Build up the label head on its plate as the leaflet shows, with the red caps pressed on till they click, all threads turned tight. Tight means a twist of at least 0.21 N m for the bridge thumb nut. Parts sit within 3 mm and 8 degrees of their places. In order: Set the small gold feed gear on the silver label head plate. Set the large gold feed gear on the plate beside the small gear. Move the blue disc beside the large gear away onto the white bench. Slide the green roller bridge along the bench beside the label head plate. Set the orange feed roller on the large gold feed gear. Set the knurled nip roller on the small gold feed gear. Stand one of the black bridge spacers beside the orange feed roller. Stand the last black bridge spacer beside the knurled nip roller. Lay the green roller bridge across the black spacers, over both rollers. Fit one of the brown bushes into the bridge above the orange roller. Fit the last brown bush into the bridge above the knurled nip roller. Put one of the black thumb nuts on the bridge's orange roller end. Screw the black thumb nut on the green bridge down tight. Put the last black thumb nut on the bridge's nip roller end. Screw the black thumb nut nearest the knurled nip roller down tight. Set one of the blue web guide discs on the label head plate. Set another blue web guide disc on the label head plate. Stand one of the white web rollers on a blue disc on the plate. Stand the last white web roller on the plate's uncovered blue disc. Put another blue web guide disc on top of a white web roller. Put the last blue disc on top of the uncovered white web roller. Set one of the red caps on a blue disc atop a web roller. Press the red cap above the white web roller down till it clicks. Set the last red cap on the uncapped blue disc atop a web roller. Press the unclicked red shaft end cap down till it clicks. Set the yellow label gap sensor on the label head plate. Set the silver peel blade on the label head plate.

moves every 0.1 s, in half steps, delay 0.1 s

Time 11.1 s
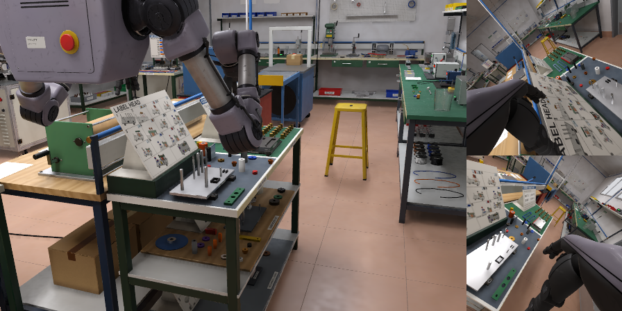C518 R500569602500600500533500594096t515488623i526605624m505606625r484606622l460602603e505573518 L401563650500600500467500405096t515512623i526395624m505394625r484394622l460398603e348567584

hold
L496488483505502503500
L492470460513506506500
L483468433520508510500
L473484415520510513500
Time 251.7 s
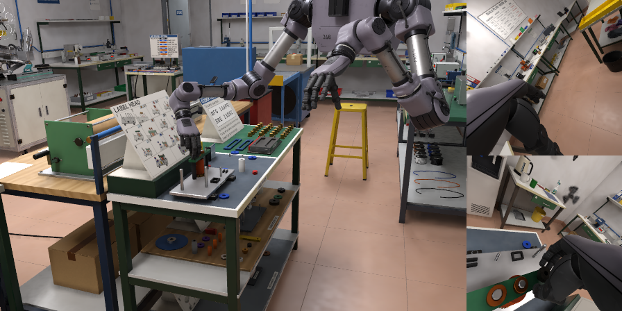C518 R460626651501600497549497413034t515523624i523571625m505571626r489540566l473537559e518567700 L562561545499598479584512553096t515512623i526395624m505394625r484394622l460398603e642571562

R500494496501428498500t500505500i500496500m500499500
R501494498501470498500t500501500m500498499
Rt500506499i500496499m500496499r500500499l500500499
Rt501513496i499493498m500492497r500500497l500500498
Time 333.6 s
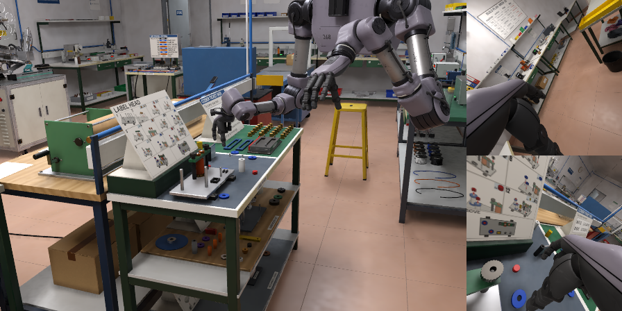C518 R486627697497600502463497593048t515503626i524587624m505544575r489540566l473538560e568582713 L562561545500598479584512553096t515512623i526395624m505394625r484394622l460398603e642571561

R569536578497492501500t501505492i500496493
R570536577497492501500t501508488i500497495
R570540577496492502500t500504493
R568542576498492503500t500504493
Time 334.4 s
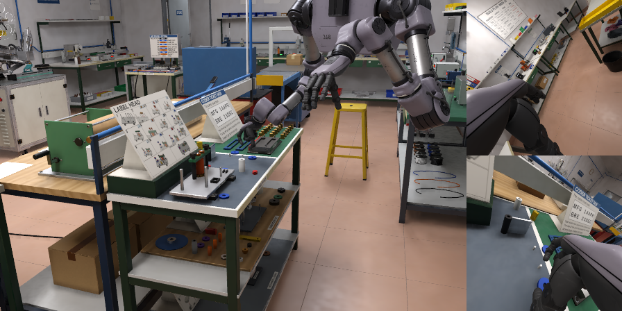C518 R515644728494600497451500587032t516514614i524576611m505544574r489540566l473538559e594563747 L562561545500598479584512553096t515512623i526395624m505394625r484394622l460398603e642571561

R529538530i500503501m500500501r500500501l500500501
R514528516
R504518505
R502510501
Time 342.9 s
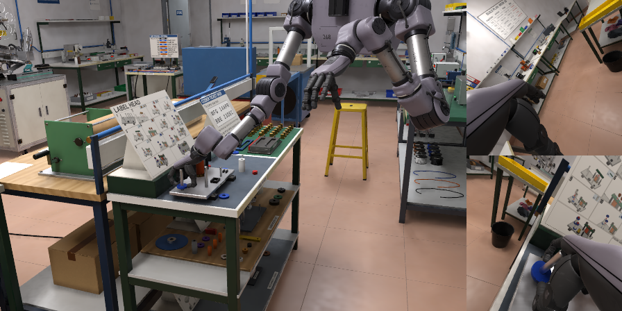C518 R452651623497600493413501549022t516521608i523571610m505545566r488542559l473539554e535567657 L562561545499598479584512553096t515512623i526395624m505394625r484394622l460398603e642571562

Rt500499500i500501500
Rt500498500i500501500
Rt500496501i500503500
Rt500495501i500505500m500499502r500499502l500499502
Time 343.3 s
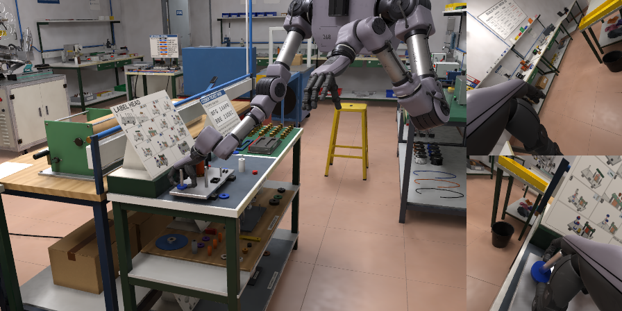C518 R452651623497600493413501549024t516520608i523573610m505545566r488542559l473539554e535567657 L562561545500598479584512553096t515512623i526395624m505394625r484394622l460398603e642571561

Rt500496500m500499505r500499504l500499504
Ri500502500m500500506r500499505l500499504
Rm500500505r500499504l500500503
Rm500500503r500499503l500500502
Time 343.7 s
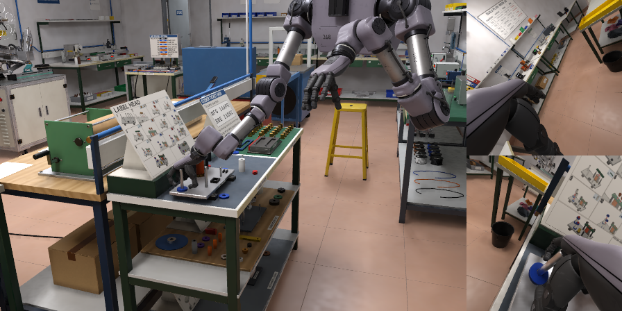C518 R452651623497600493413501549030t516515609i524577610m505543569r489541562l473538557e535567657 L562561545500598479584512553096t515512623i526395624m505394625r484394622l460398603e642571561

Rm500500502
hold
Rr500500501
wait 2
R500482500
R500460500500498500500
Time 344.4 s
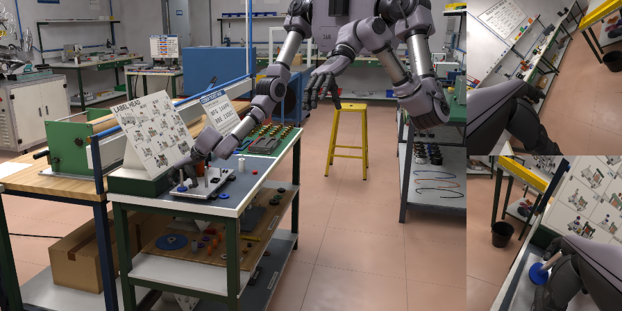C518 R452651623497600493413501549031t516515608i524578610m505544574r489540566l473538559e535567657 L562561545500598479584512553096t515512623i526395624m505394625r484394622l460398603e642571561

R499436506
R497420517500496500500t500499501i500501501
R493420545500490500500
R491434575500484500500
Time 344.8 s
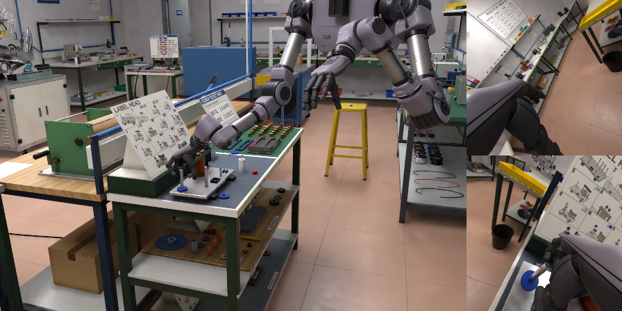C518 R451639624497600492412501548031t516515608i524578610m505544574r489540566l473538559e541572661 L562561545500598479584512553096t515512623i526395624m505394625r484394622l460398603e642571561

R492446592500482500500t500500501
R495448596502480501500
R503456594502478501500
R511460596500476500500
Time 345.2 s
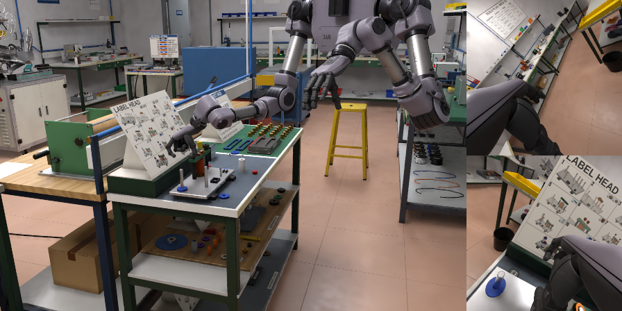C518 R450626642497600492407501536032t516514610i524579611m505544574r489540566l473538559e546579677 L562561545499598479584512553096t515512623i526395624m505394625r484394622l460398603e642571561

R520464600501476498500
R528468600501476498500
R538478594500474500500
R549486592502474501500
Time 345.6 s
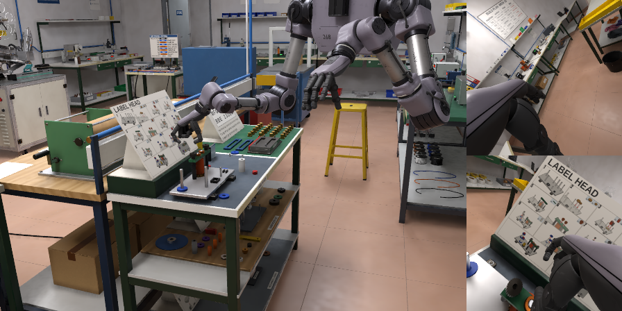C518 R454618662499600492402501519032t516514610i524579611m505544574r489540566l473538559e550582701 L561561545499598479584512553096t515512623i526395624m505394625r484394622l460398603e642571561

R559498586502474501500
R565510578500474500500
R569526571498476499500
R570540562498478499500
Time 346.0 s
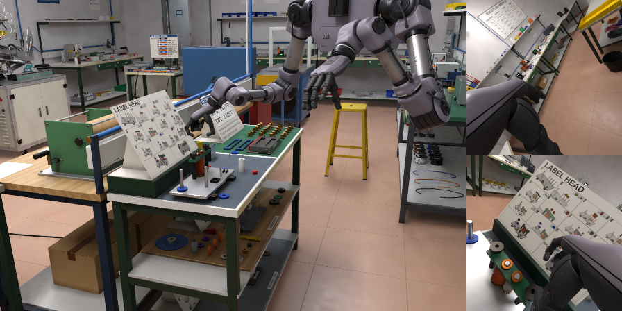C518 R466618680500600493400499500032t516514610i524579611m505544574r489540566l473538559e558575732 L562561545499598479584512553096t515512623i526395624m505394625r484394622l460398603e642571561

R567558551500482500500
R562572541500484500500
R550586529500488500500
R537594523500490500500
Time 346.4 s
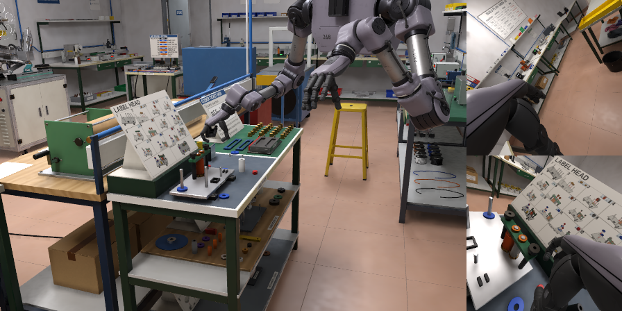C518 R480629691501600493401500486032t516514610i524579611m505544574r489540566l473538559e568566748 L562561545500598479584512553096t515512623i526395624m505394625r484394622l460398603e642571561

R523588512
R515576507500498500500
R506558501500498500500
R503540502
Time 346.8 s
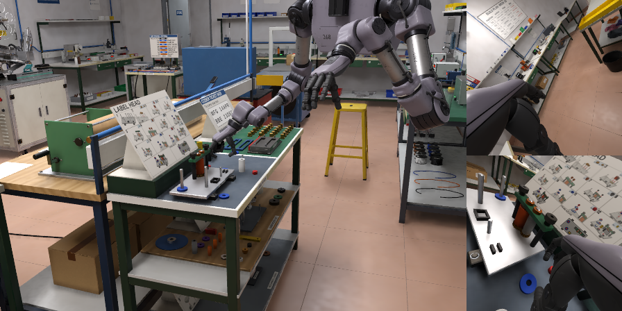C518 R486647695501600493402500481032t516514610i524579611m505544574r489540566l473538559e575570743 L562561545500598479584512553096t515512623i526395624m505394625r484394622l460398603e642571562

R499522502
R500512500
hold
hold
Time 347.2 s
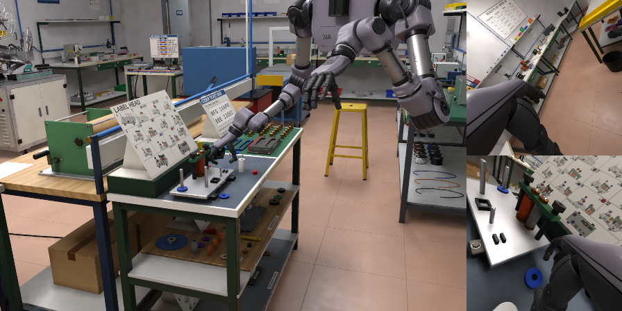C518 R487653695501600493402500480032t516514610i524579611m505544574r489540566l473538559e575572739 L562561545499598479584512553096t515512623i526395624m505394625r484394622l460398603e642571562

hold
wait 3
R499498502
hold
hold
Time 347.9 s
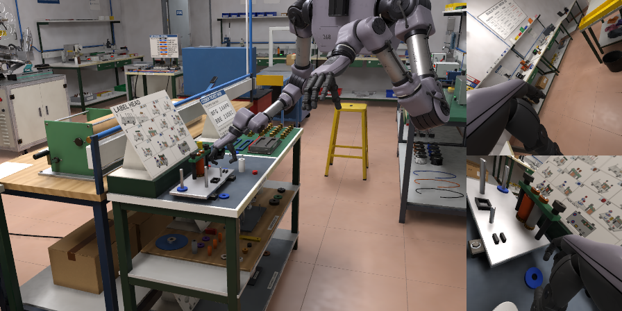C518 R487653695501600493402500480032t516514610i524579611m505544574r489540566l473538559e575572739 L562561545500598479584512553096t515512623i526395624m505394625r484394622l460398603e642571561

hold
R501522498
R501542498
R502542497501502498500
R501532498
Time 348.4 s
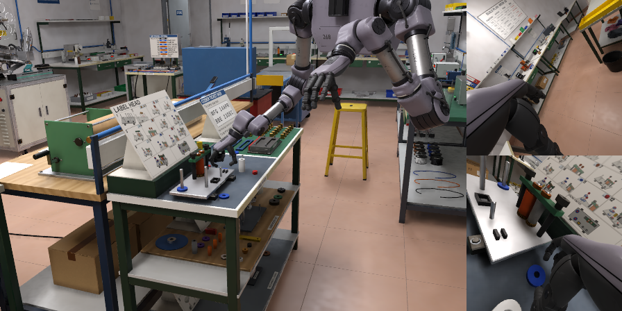C518 R487657695501600493402500480032t516514610i524579611m505544574r489540566l473538559e575574737 L562561545500598479584512553096t515512623i526395624m505394625r484394622l460398603e642571562

R500518500
hold
Rt500504499i500497499
Rt500507499i500493499
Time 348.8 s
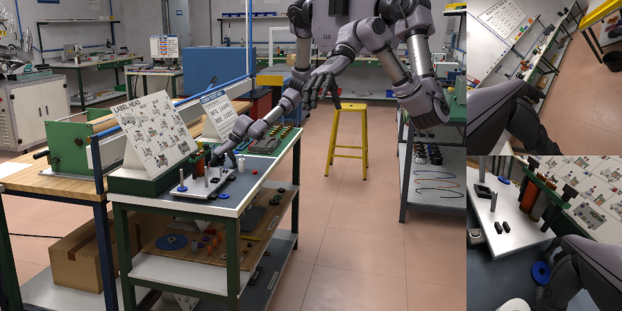C518 R487661695502600493402500481032t516514609i524578610m505544574r489540566l473538559e575575734 L562561545499598479584512553096t515512623i526395624m505394625r484394622l460398603e642571562

Rt500510499i499490499
Rt500502500i500498500
Rt500503499i500497499m500500498r500500498l500500499
Rt500506499i499496498m500500497r500500497l500500497
Rm500500497
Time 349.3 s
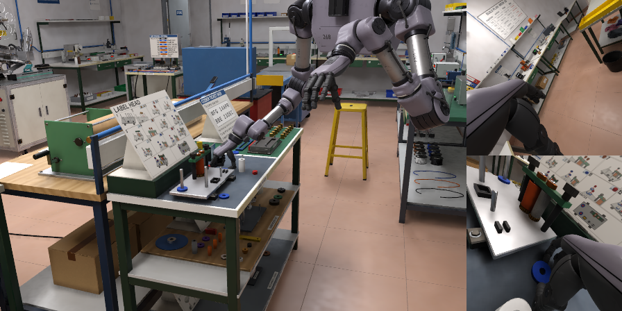C518 R487661695502600493402500481023t516520608i523572609m505544574r489540566l473538559e575575734 L562561545499598479584512553096t515512623i526395624m505394625r484394622l460398603e642571562

Rt500506500i499494499m500500497r500500497
Rm500500497r500500497l500500498
Rt501506499m500500497l500500498
Ri500494498m500500497r500500497l500500498
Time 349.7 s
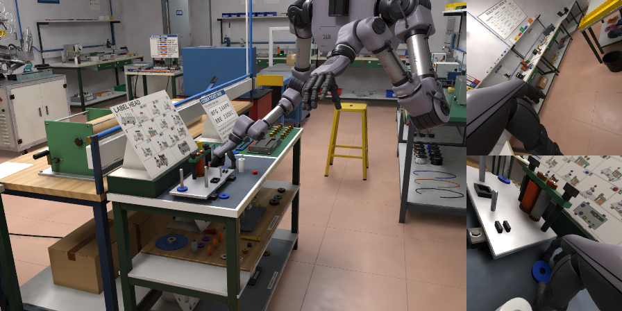C518 R487661695502600493402500481021t515521608i523571609m505544569r489540562l473538556e575575734 L562561545499598479584512553096t515512623i526395624m505394625r484394622l460398603e642571561

R501494503m500500497l500501498
R502478501m500500497r500501497l500501498
R503452499t501505499i500495499m500500497l500501498
R502424497t501503500i500497500m500501498r500501498l500501498
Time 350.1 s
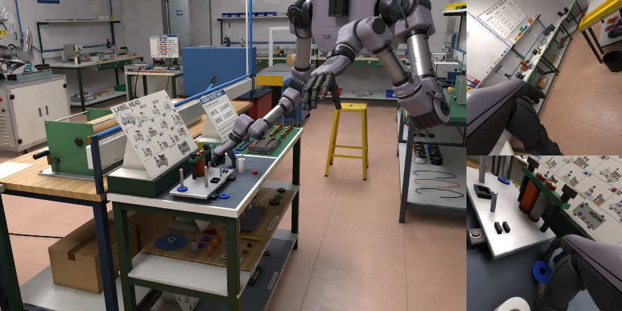C518 R487659695502600493402501481021t515522608i523570609m505544566r489540559l473539553e575574735 L562561545500598479584512553096t515512623i526395624m505394625r484394622l460398603e642571561

R505406492500498500500t501502500m500501500r500501500l500501499
R510400480500496500500t501503499i500496499m500500501l500500501
R516400467498496499500t500504499l500500501
R520406456498494499500t500505499i499495498m500500499r500501499
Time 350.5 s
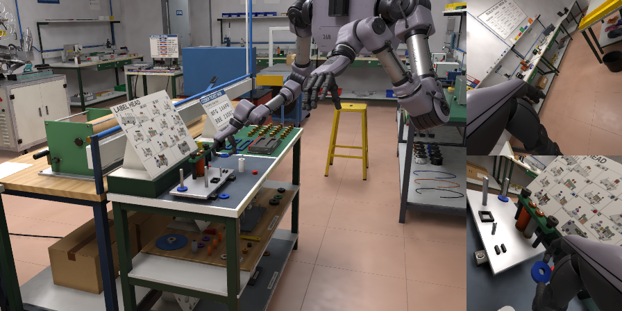C518 R488641693501600494402500480022t516521608i523571610m505545565r488542558l472540552e576569744 L562561545499598479584512553096t515512623i526395624m505394625r484394622l460398603e642571561

R523414441500492500500t500506499i499494498l500501499
R524426428500490500500
R519440413500488500500t501507499i499493498m500500499
R513456404500486500500r500500499l500500499
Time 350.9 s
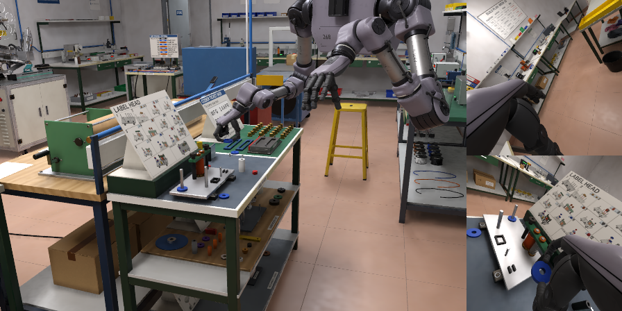C518 R493623681502600493403500475021t515522608i523570609m505545564r488543557l472540552e580570741 L562561545500598479584512553096t515512623i526395624m505394625r484394622l460398603e642571562

R501472397498484499500t502505499i500495498
R486488397498484499500t502503499i500497499m500500501r500500501
R470502401500484500500t501503499m500500502l500499501
R456514404500484500500m500500503r500499502l500499502
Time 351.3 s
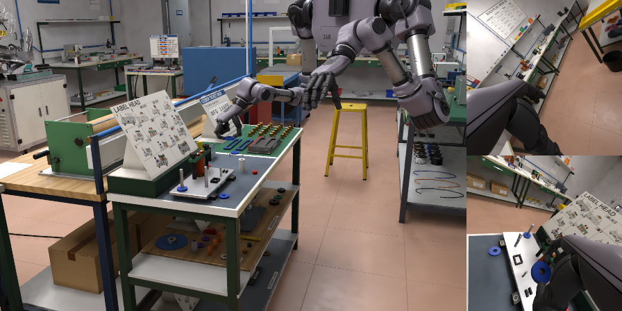C518 R493616661502600493406500465022t516521609i523570610m505545563r488543556l472540551e583581714 L562561545500598479584512553096t515512623i526395624m505394625r484394622l460398603e642571562

R446522412500484500500t500504499r500499502
R435528422500484500500t501505499i500496499
R432532434500488500500i500495498m500500499r500501500
R437530449499490502500t501506499i500494498m500500498r500501498l500501499
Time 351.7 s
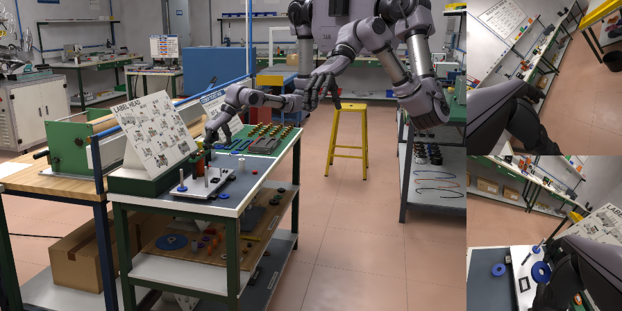C518 R482621642504600494411500454022t515521608i523571610m505545566r488542559l472539553e572584695 L562561545500598479584512553096t515512623i526395624m505394625r484394622l460398603e642571562

R454526464499492502500t501507499
R469520478i500493497m500500498l500501498
R481514488r500500499
R490508496i500494498
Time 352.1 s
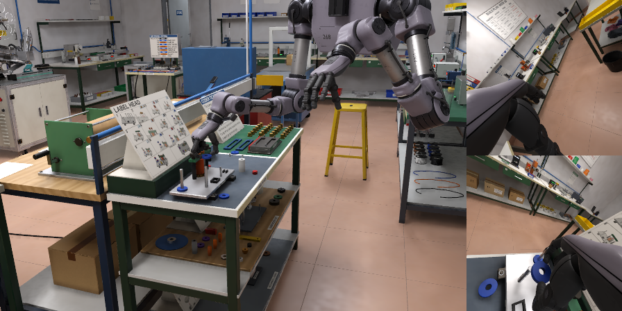C518 R472626634504600494414500449021t516522608i523570609m505545564r488543557l472540552e561584688 L562561545499598479584512553096t515512623i526395624m505394625r484394622l460398603e642571562

Rt501504499i500496499
R498500499i500497500m500500501r500500501l500499501
R500500500500498500500m500500502r500499502l500499502
Rt500503499m500500503
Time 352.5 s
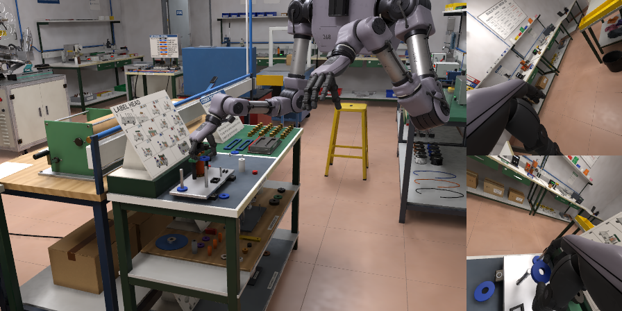C518 R470627633503600494414500449022t516521609i523571609m505545563r488543556l472540551e560583688 L562561545500598479584512553096t515512623i526395624m505394625r484394622l460398603e642571561

Rr500499502l500499502
R500500500
hold
R501504494
